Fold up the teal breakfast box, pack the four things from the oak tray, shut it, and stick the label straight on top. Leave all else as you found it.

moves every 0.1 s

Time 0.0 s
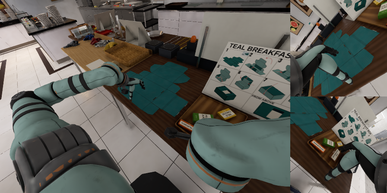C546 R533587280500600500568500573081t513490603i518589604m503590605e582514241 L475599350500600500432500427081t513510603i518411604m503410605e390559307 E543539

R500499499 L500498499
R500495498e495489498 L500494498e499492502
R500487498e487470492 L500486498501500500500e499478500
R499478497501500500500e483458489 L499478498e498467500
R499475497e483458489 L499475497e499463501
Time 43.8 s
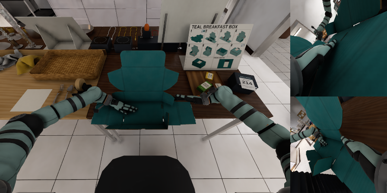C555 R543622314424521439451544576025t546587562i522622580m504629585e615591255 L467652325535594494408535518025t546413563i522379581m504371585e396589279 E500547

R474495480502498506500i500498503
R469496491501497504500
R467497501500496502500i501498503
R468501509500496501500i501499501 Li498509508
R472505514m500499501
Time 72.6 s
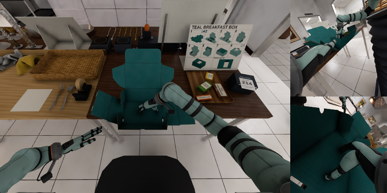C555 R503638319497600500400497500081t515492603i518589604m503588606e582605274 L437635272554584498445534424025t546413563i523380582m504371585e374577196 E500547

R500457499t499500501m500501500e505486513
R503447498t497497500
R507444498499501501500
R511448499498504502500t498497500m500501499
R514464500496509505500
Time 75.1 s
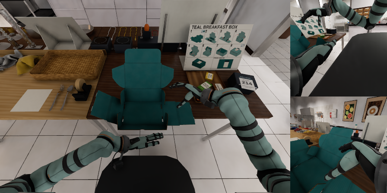C555 R534601319427569498479480596081t513490603i518589604m503590605e604608240 L504630265556571457429514431025t546413563i523379582m504371585e398614235 E500547

R510510509488507512500
R510512510488507513500
R510512509488507513500
R510511509488507512500
R510511509488507512500e493506498
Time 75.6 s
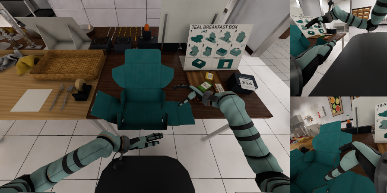C555 R539607324412548495495500600081t513490603i518589604m503590605e602610237 L504630265556571457429514431025t546413563i523379582m504371585e398614234 E500547

R510511509488506513500
R509511509488506513500
R510512509488507512500
R510511508488507512500
R507509506490505510500
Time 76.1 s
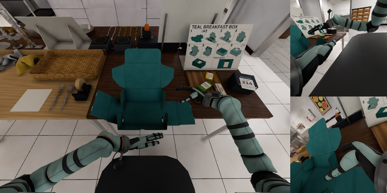C555 R544613330403524498504523597081t513490603i518589604m503590605e599612236 L504630265556571457429514431025t546413563i523379582m504371585e398614234 E500547

R505506505493504507500
hold
hold
hold
R500499499500500500500
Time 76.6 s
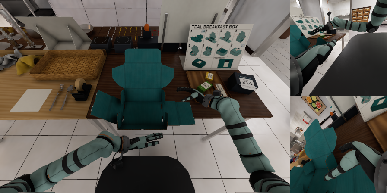C555 R546615331402518500505530595081t513490603i518589604m503590605e599613237 L504630265556571457429514431025t546413563i523379582m504371585e398614234 E500547

hold
L499499499
L498500499
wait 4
Rt500499500i500501500
Rt500495498i500506497m500503498
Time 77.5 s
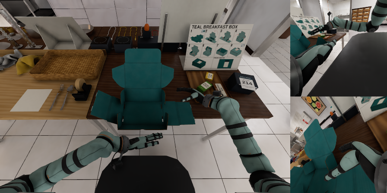C555 R546615331402518500505530595081t513489603i518590604m503590605e599613237 L504630265556571457429514431025t546413563i523379582m504371585e398614234 E500547

Rt500488494i500514493m500510495
Rt498484490i500516489m500513492
Rt499485488i500516488m500514490
Rt499490491i500510491m500511492
Rm500509493
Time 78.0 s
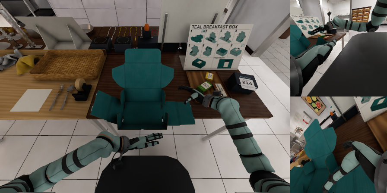C555 R546615331402518500505530595081t512471591i518609591m503607594e599613237 L504630265556571457429514431025t546413563i523379582m504371585e398614234 E500547

Rt501497498
Rt501499499i500501499
R497502501500500501500t501499499
R491510504499501503500
R484517506498501505500
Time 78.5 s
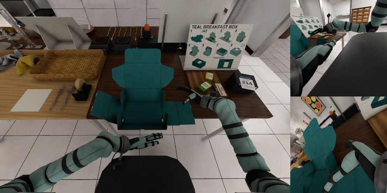C555 R543618333401514501505531595081t513469589i518610590m503611591e597614237 L504630265556571457429514431025t546413563i523379582m504371585e398614234 E500547

R476521507497500506500
R472518507498500505500
R471509503499501502500e478509505
R471502500e481507503
R471500499
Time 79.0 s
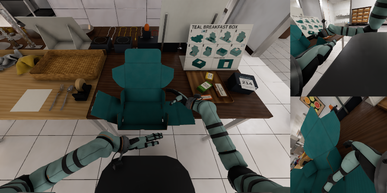C555 R528625335400509501504534594081t513469589i518610590m503611591e585619240 L504630265556571457429514431025t546413563i523379582m504371585e398614234 E500547

R473499499
R477499499
R484498496 L500498502
R492494490 L501498507
R498491486501500500500 L501498510
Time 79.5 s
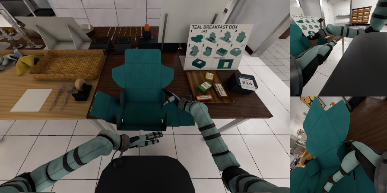C555 R519624333400509501504534594081t513469589i518611590m503611591e581621240 L504630267556571457429514431025t546413563i523379582m504371585e398613236 E500547

R500490485 L501498511
R500491484502499500500i500499500 L501498512
R500493484 L500498512
R500495484 L500498512m499500500
R500496484501500500500e498502485 L500499512
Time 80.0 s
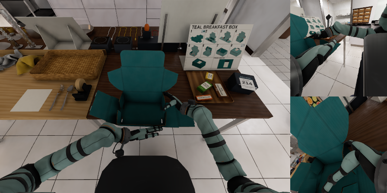C555 R519621325400509501504532595081t513469589i518610589m503611591e583621233 L505630274556571457429514431024t546413563i523379582m504372586e399613242 E500547

R500498487502500500500i500499501 L501498512
R500499493503499501500 L501498512
R500500498504499501500 L501499509m498499499
R500501499504500500500m500499500 L500499505m498498498
R500501498504500500500
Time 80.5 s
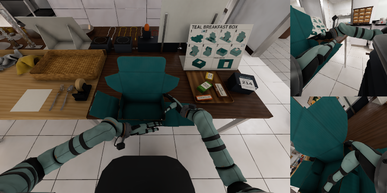C555 R519621322400509501503526597081t513469589i518610589m503611591e581622229 L505630278556571457429514431024t546413563i523379582m504372587e399612247 E500547

R501501498504500500500 L500499500
R501501499504500500500 L500499500m498498497
R500502500503499500500i499499501 Lm498498497
R500502500503499500500
R500502500503500500500
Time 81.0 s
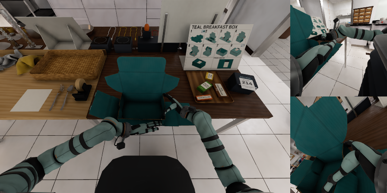C555 R519623322400509500502519598081t513469589i518610590m503611590e580622228 L505630279556571457429515431024t546413563i523379582m504372586e399612247 E500547

R500502500 Lm498498498
R500500500501500500500
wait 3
Lm500499498
R500499498
R501499497
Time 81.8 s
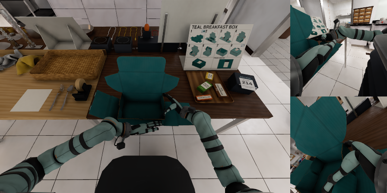C555 R519623323400509500502518598081t513469589i517610590m503611590e580622228 L505630279556571457429514431025t546413563i523379582m503371585e399612247 E500547

Lm500499499
R500498499i500499501
hold
Lm500499499
L496498494
L489497485
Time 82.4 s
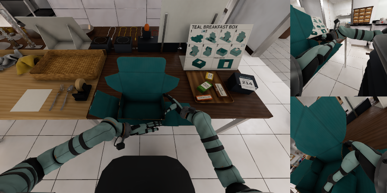C555 R519623322400509500502518598081t513469589i518610590m503611590e580622227 L504630278556571457429514431025t546413563i523379582m503371585e399611246 E500547

L479495478499500500500
L466492477496499498500m500500501e467481474
Ri501499500 L456489479494499497500e459469474
L453488481493499497500m500501501e457459477
L452488484494499497500m501500500e459452477
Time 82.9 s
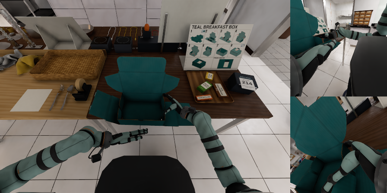C555 R520623322400509500502518598081t513469589i518609590m503611590e580622228 L485625267559566454431512428025t546413563i523379582m503371585e381598233 E500547

L452488486496498497500m500500499e465449475
Ri500501500 L455489490500497498500m500501500e473453471
L461491498507495500500m500501500
L467493505513494500500
L473495508516495501500
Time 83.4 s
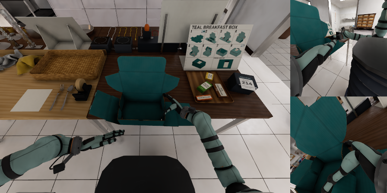C555 R520623323400509500502518598081t513468589i518611589m503611590e580622228 L463620265564567463437519425024t546413563i523379582m504372585e368576217 E500547

Rt499501500i500499501 L477496509517495502500
L477496510517494502500m500500501
Ri499498501 L477497510517493501500
L477497509517494501500
L477497509517494502500
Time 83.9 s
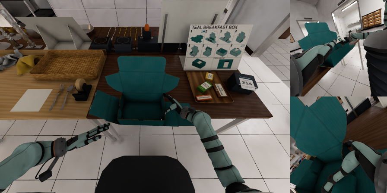C555 R520623323400509500502518598081t513469588i518610590m503611590e580622228 L450619271565576493444541428025t546413563i523379582m504371586e373577198 E500547

Ri500499500 L477497510517493502500
L477497510517493502500
L477497510517494502500m500500499
Rt499500500 L478497509516494502500
L478497509516494502500
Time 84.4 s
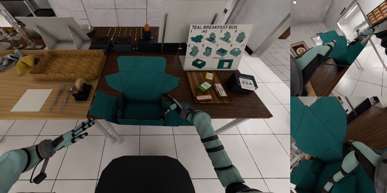C555 R520623323400509500502518598081t513469589i518610589m503611590e580622228 L437618278561575525450561438024t546413563i523379582m504372586e386586185 E500547

L478497509517494502500
L479497509517494502500
L481497509515494502500m500500501
Ri500500501 L485498507511495501500
Rt499500501 L490498504507497501500
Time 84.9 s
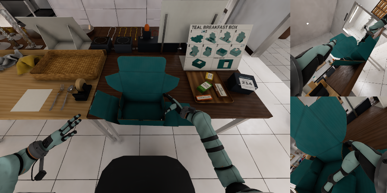C555 R520623323400509500502518598081t513469588i518610589m503611590e580622228 L425617284555566551454575453025t546413563i523379582m504371586e397596182 E500547

hold
Rt498500501
Rt498500500 Lm500500499
Rt498500500
Rt497500500
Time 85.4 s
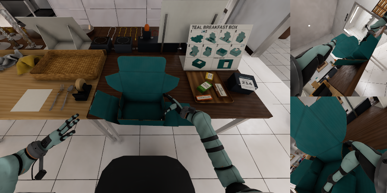C555 R520623323400509501502518598081t512469589i518611590m503611590e580622228 L424617285554565554454576454024t546413563i523379582m504372586e398597182 E500547

Lm500499500
L501498500
hold
Rt499501499i500498500
Ri500498501 Lm500499498
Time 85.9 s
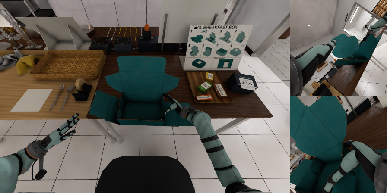C555 R520623323400509501502518598081t511469589i518610590m503611590e580622228 L424617285554565554454576454025t546413563i523379582m504371586e398597182 E500547

Rt498501499 Lm500499498
Rt499501499
hold
Rt500501500 Lt508505503i499503504m500498498
Rt501499499 Lt519525515i497512511m500504504
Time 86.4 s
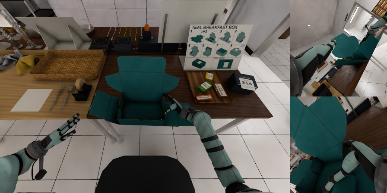C555 R520623323400509500502518598081t512470589i518610590m503611590e580622228 L424617285554565554454576454026t550415564i523381583m504372587e398597182 E500547

Rt501499499 Lt514551531i496519517m500522515
Rt501499499i499500500 Lt488572538i496526518m500531518
Rt501499499 Lt456576529m500530513
Lt456554514i498514507
Lt469530501m500510501
